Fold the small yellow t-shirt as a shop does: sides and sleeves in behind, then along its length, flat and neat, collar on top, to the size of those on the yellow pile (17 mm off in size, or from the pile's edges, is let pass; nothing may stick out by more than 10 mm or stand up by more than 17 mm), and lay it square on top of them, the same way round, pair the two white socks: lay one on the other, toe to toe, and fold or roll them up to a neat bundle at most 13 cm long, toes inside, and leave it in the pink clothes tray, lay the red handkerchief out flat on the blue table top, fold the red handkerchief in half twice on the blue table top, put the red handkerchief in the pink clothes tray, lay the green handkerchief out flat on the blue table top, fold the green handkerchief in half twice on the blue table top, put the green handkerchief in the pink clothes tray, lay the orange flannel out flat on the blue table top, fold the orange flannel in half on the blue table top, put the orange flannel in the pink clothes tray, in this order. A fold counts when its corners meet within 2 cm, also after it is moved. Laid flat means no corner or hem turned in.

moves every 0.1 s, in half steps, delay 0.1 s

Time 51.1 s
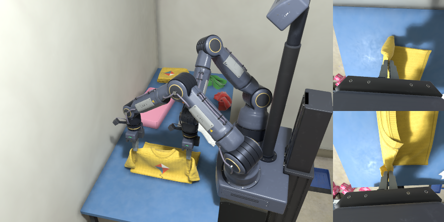C538 R520759487499600496527504596003e545646539 L456760504499600497526504596004e512654476

R488492454525500494500 L489490452525500494500
R489494452525500494500 L489496452525500494500
R489498452525500496500 L489498452523500493500
R489502450523500495500 L489500450522500492500
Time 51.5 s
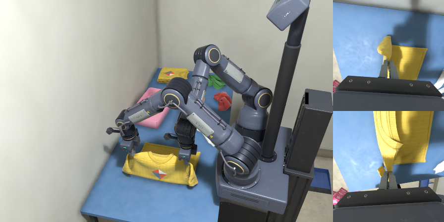C538 R517758476504599515526485595003e541650523 L453759493504599515526485595004e506651459

R489506452521500494500 L489504452521500494500
R489508452521500494500 L489506452521500494500
R489510452521500494500 L489508452521500494500
R491512451520500496500 L489512450521500494500
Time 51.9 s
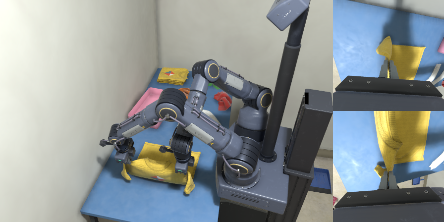C538 R514760466508595530525469592003e538660506 L450761483508595530525469592004e502654445

R491514453520500496500 L489516450521498494500
R489518452521500494500 L489518450521498494500
R488522454519500494500 L490520454520500496500
R489522456516500495500 L491520459518500498495
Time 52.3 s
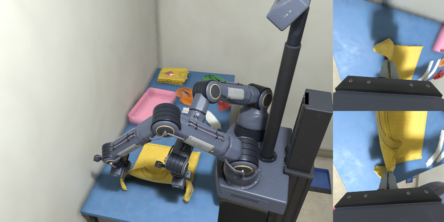C538 R512764455513589544524454586003e539675489 L448765472512589544523454586004e497660432

R493516466513498498500 L494516468514500496500
R497512478511498499500 L496512475509500497500
R499506489 L499506489
L501500498502500501500
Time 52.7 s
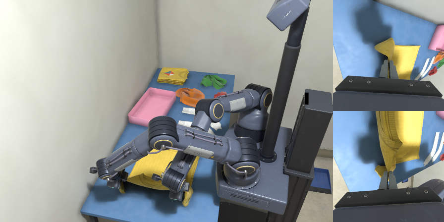C538 R510767449513585551522447582003e541686481 L446768466514585551522448582003e495665426

hold
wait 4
L504498501
L505498504
hold
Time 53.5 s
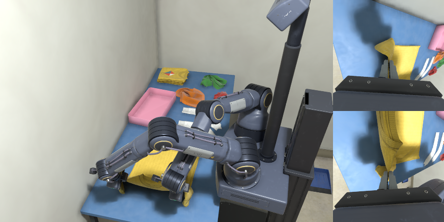C538 R510767450513585551522448582003e541686481 L446768466513585551522447582003e495665426

hold
hold
R504498501
R512494502 L512496502
R525490502 L523492501
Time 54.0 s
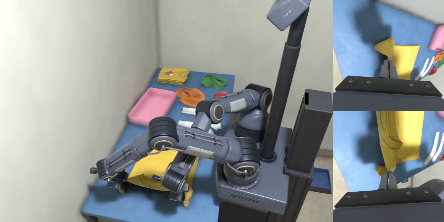C538 R510767450513585551522448582003e541685481 L447768467513585551522447582003e496664426

R537486502 L535486501
R544484500e503472509 L544484500
R542486501 L542486501
R535490501 L535486501
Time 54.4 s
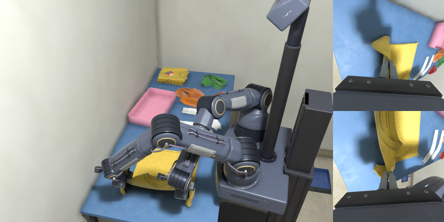C538 R518765449513585551522448582003e542679483 L454766467513585551522448582003e500658424

R525494500 L525490502
R515496501498502499500 L514494503
R500506500496502501500 L501496504
R487516502496500501500 L490496505
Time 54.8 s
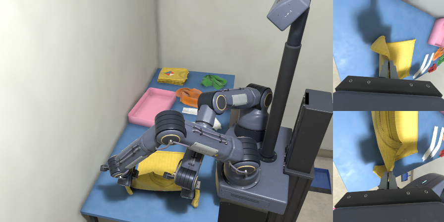C538 R521764449514586549523449583003e542676484 L457764467513585551522447582003e501656424

R478526503495500503500 L481498506
R472530501493500502500 L474498508
R468534500493500502500 L473498510
R468536502493500502500 L474498508
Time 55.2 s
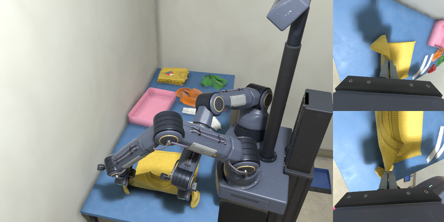C538 R516770449513588546523453585003e540681484 L453764468514585551522447582003e499659425

R468534502492500504500 L478498508
R470532502492500504500 L478498508
R472528501493500502500 L481498506
R472528503491500501500 L484498505
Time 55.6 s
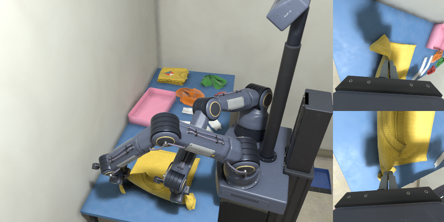C538 R509777450511590541524457587003e538687485 L448764470514585551522447582003e497662427

R473528504491500503500 L485498506
R474528502492498504500 L487498506
R477528499492500504500 L492498504
R482530496493500502500 L495498503
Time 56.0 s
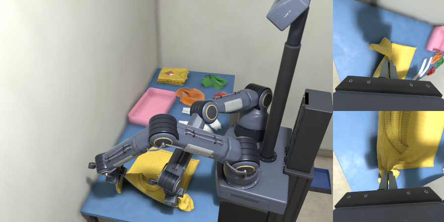C538 R503783450510593536524463590003e535692486 L444764471514585551522447582003e495664428

R487530496 L499498502
R492528493 L504498501
R496522494 L506496500
R499516496 L506496500
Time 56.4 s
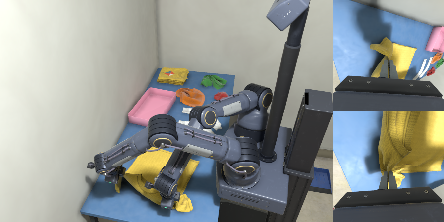C538 R500790448510594534525465590003e535698485 L444764471514585551522447582003e495664428

R501508498
hold
hold
hold
L507504498
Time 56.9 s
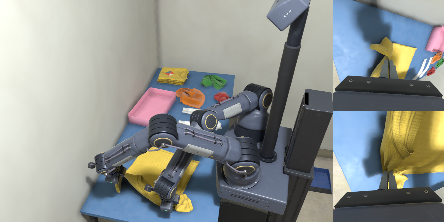C538 R499792448509594534525465590003e536700484 L444764471513585551522447582003e495664428

L510508495
R502498501 L515514492
L518518491
L521524488
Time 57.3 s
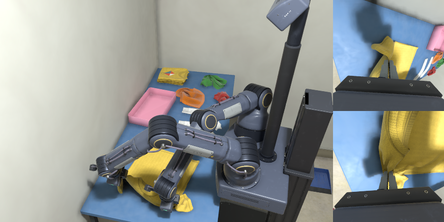C538 R499792448509594534525465590003e536700484 L447767469513585551522447582003e495664427

L522526486
L522528486
L523528487
L523528487497500501500
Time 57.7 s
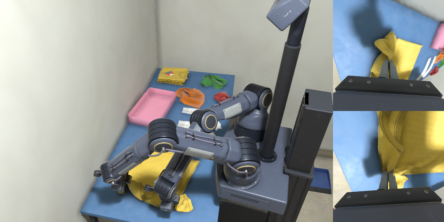C538 R499792448509594534525465590003e536700484 L451774466513585551522447582003e495666424

L524528485e496506501
L522526486496500501500e495508503
L522526486496500501500
L522528484496500501500
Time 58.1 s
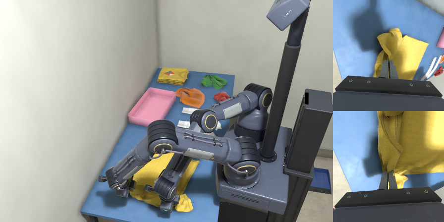C538 R499792448509594534525465590003e536700484 L455780463513586548522450584003e495667424

L520530486496500501500
L517530487496500501500
L513530485495500503500
L511530487495500503500
